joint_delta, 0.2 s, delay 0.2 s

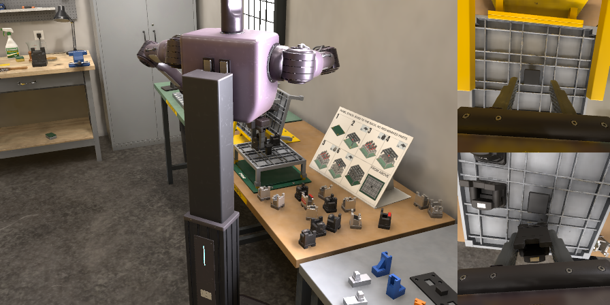R joints 83 2 -109 94 -72 -9 30, 358 51 152, 0 -1 -100, -47 -88 1, 45. L joints 74 62 -119 77 13 20 79, 629 304 185, 66 -57 -49, 65 76 0, 50. Torso joints 925. Base. Camera -1256 -723 906, 79 45 -41, 49 -87 -2

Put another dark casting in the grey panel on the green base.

R479374501291506543548488 L502501499504498498499500 T499 B500500500
